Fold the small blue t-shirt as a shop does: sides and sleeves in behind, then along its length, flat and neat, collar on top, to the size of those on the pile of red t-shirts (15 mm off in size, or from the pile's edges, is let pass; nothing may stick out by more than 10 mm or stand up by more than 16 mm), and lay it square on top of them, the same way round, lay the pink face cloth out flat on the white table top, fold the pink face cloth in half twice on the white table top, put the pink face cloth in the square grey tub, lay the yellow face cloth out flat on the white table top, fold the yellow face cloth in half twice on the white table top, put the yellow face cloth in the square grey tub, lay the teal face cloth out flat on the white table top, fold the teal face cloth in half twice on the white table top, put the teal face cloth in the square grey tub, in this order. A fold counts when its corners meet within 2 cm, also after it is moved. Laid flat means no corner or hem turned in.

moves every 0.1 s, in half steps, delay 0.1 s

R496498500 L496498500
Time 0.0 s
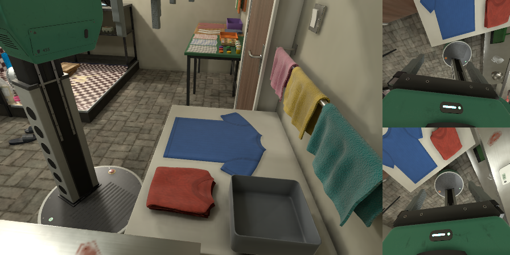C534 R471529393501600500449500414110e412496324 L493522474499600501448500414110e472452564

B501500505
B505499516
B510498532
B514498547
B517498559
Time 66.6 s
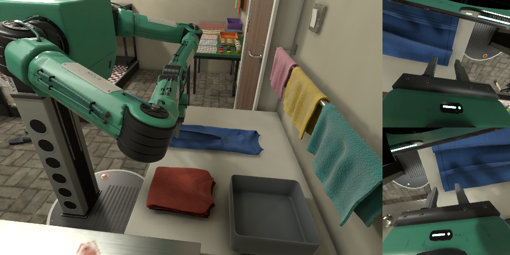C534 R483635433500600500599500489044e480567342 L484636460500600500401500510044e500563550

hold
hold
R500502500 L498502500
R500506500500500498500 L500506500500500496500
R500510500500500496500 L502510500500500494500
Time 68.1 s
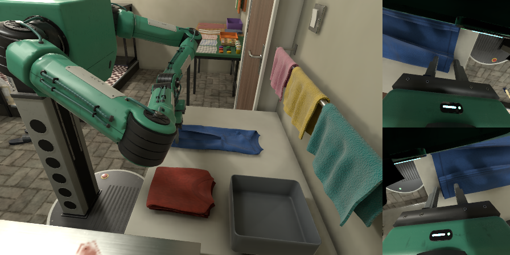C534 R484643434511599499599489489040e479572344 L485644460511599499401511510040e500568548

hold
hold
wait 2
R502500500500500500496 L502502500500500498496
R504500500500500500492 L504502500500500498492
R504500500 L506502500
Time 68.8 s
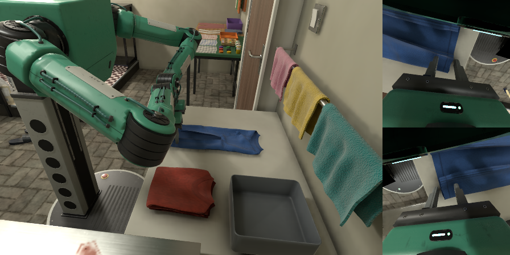C534 R484643434512599499599488489041e479572344 L485644460512599499401512511037e500568548

R504500500500500500495 L506502500500500498494
R504500500 L508502500
R504500500500500500497 L506502500500500500496
R504500500 L506502500
R504500500500500500495 L504502500500500498495
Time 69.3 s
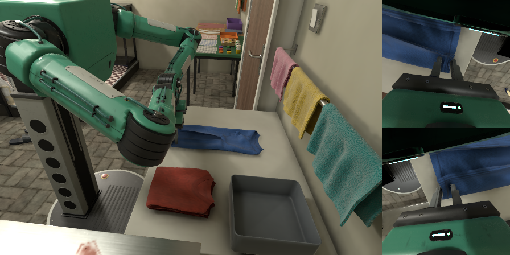C534 R486644434512599499599488489024e479572344 L487644460512599499401512511024e500568549

R504500500 L506502500
R502500500500500500497 L504500500500500500496
R504500500 L504502500
R504500500500500500495 L504502500500500500496
R504500500 L504502500
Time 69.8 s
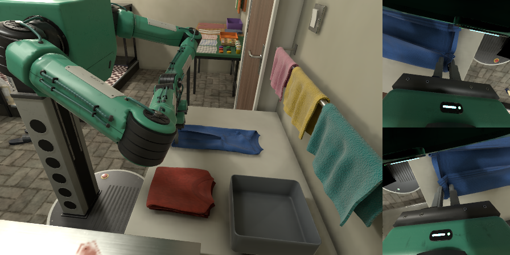C534 R487643434512599499599488489016e479571344 L488644460512599499401512511015e500568549

R504502498500500500494 L504502500500498500494
R504502498500500500494 L504502500500498500494
R502504498
L502502502
hold
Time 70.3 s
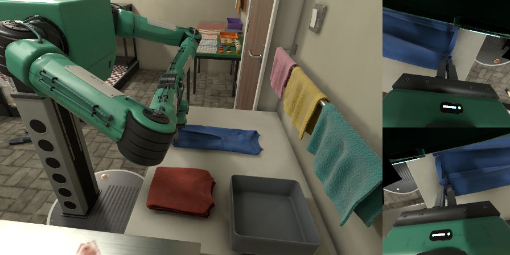C534 R488643434512599499599488490007e479571343 L489644459513599498401513510005e500568549

L500504500500500502490
hold
hold
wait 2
R502494500500500498500 L500494500500500498500
R502484498500500494500 L502484500500500494500e504488498
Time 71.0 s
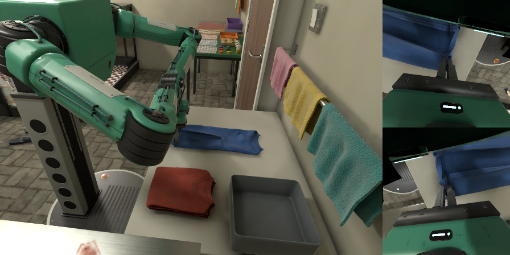C534 R488643434512599499599488490007e479571343 L489644459512599498401512510004e500567549

R502476498500500492500 L502474500500500492500e506480498
R500468500498500492500 L500468500500500492500
R500462500498500490500 L498462500500502490500
R500458500500500490500 L500458502500500490500
R500456500500500490500 L500456500500500490500
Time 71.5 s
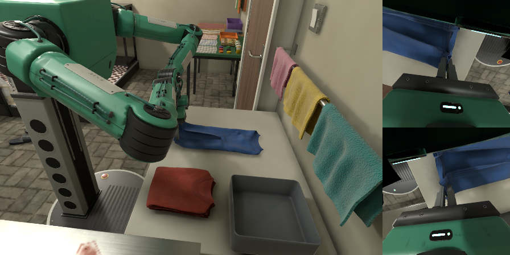C534 R489637433518598498598482490007e480568343 L490638459518598498402519511004e501563549

R500454500497500488500e510470504 L500456500499500488500
R498454500497500488500 L498454500499500488500
R498454500499500488500 L496454500499500488500
R498456500500500490500 L496456498500500490500
R498458500498500490500 L496458498500500490500
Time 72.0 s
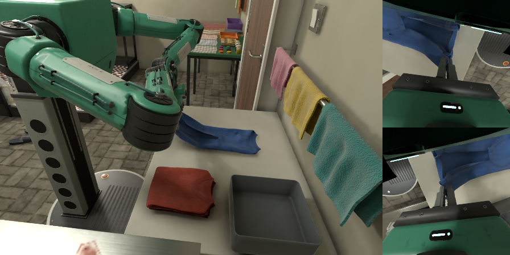C534 R489625433528596497595472490006e482561344 L490626460528596497405528510004e502557548

R496462502498500490500 L498462500500500490500
R496464502500500490500 L498466500500500490500
R496470500500500492500 L496470500500500492500
R498476498500500494500 L496476500500500494500
R498486500 L496486500
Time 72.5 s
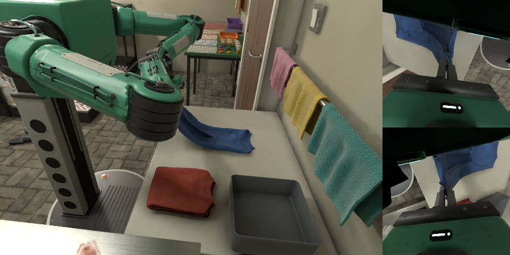C534 R489616434536593496593464490006e484556345 L490617460536593496407536510004e503553547

hold
hold
hold
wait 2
B498500500
B490500500
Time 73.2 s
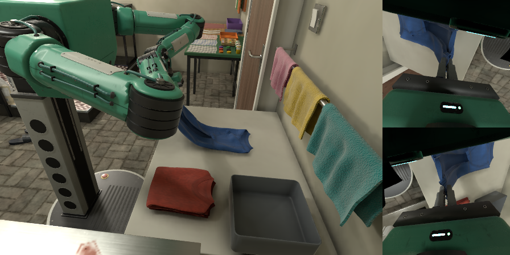C534 R489614434537593496592463490006e484555345 L490615460537593496408537510004e503552547

L498498500 B476500500
B462500500
B451500500
B443500500
B438501500
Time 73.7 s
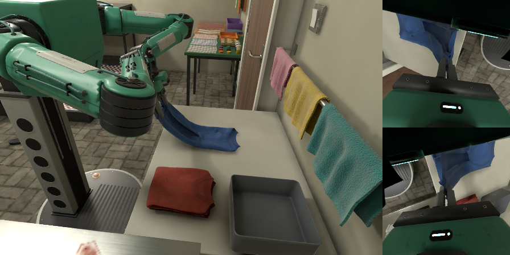C534 R471614435537593496592463490006e470555347 L472615461537593496408537510004e489552548

B436501499
B438500499
B444500500
B453500500
B464500500
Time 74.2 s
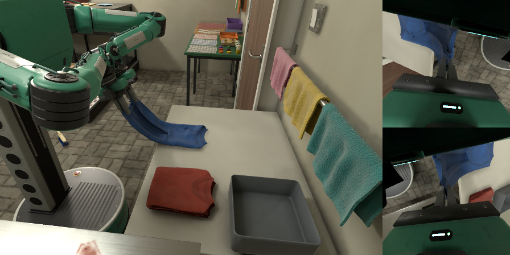C534 R439614439537593496592462490006e437555350 L440615465537593496408537510004e457552552

B477500500
hold
hold
B500500500
hold
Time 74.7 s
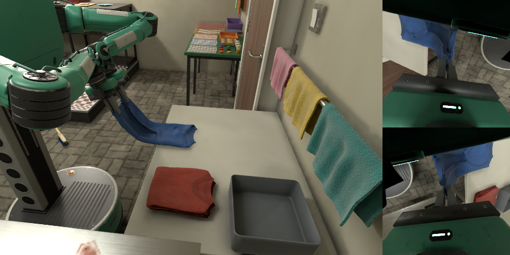C534 R432614439537593496592463490006e427555351 L433615465537593496408537510004e447552553

hold
hold
hold
hold
hold
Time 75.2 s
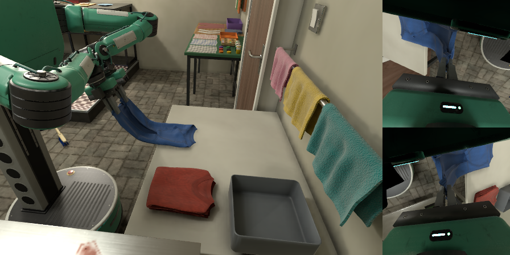C534 R432614439537593496592463490006e427555351 L433615465537593496408537510004e446552553

hold
R502492500500500502500 L502492500500500500500
R508486500500500504500 L508486500500500504500
R514482497500500504500 L514482497500500506500
R516482497500500506500 L516482497500500506500
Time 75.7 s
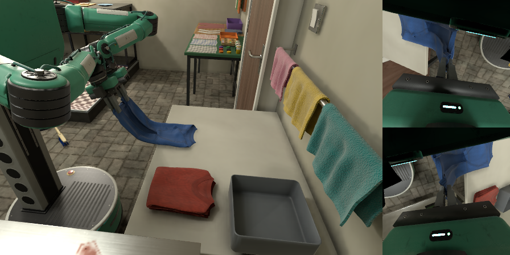C534 R433613439536593496593464490006e427554350 L434614465536593496407536510004e446551553

R518482497500500506500 L518480497500500504500
R522480499500500506500 L520480497500500506500
R524480497500500506500 L524480497500500508500
R526480497502500508500 L526480499500500508500
R528480497502500508500 L528480499500500508500
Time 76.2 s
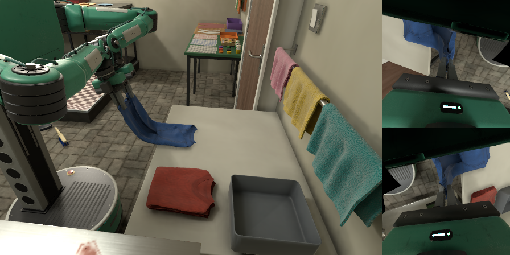C534 R438608439530595496595469490006e426551348 L439610465530595497405530510004e446547556

R532480497500500508500 L530480497500500508500
R534482496500500510500 L534480494500500508500
R536482496500500510500 L536482496502500510500
R538484494500500510500 L540484496502500510500
R540486494502500510500 L540486494500500510500
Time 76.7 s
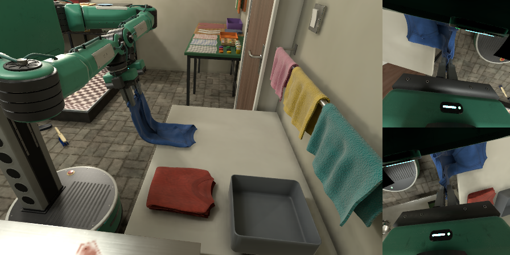C534 R448603438521598497597479490006e425548347 L449604464521598498403521511004e445545557

R542490494502500510500 L542488494500500510500
R544492494500500510500 L544490496500500510500
R546494496500500510500 L546494496500500510500e505494488
R546498496501500512500e509496516 L546498496501500512500
R546502494501500512500 L546500494501500512500
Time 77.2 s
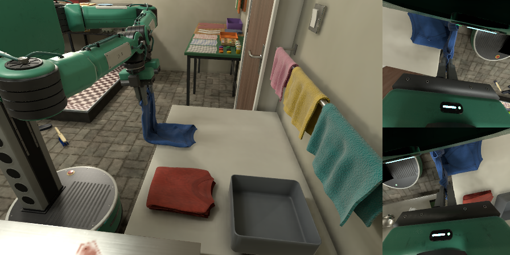C534 R460601436511599499599489489006e426548348 L462603462511599499401511511004e446544555

R548504492502500510500 L546504494501500512500
R546510494502500510500 L546510496503500512500
R546512494501500512500 L546510496502500510500
R546516494501500512500 L546514496500500510500
R544518496501500512500 L544518494501500512500
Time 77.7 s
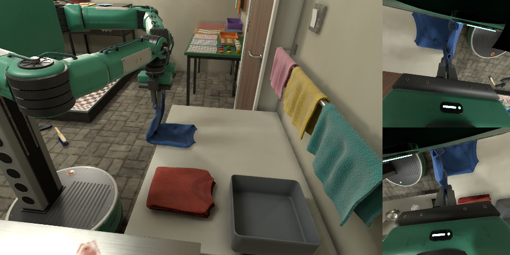C534 R473604434499600500599501489006e428549352 L474605461500600500401500511004e448545550

R540520496500500510500 L542522494501500512500
R540524494500500510500 L540522496500500510500
R536528494503500512500 L536526496502500510500
R534530494503500512500 L534528496503500512500
R532530497500500510500 L532530497501500512500
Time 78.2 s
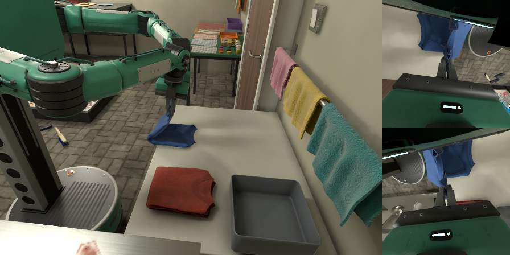C534 R484610433488599501599512490006e431553360 L485612459489599501401488511004e449549543

R528532497500500510500 L528532497500500510500
R524532497500500510500e512514540 L526534497502500510500
R522534497500500510500e510512540 L522534497502500510500
R520534495500500510500 L520532497500500510500
R516534497500500510500 L516534499500500510500
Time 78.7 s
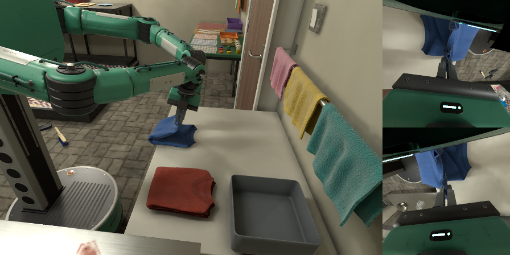C534 R492620432478598502597522490006e434557368 L493621458478598503403478510004e450555533

R514532497500500508500 L514532499500500508500
R512532499500500508500 L512532499500500508500e502516456
R508532500500500508500 L508530498500500508500
R506530498500500508500 L506530500502500508500
R504528498500500506500 L504528500502500508500
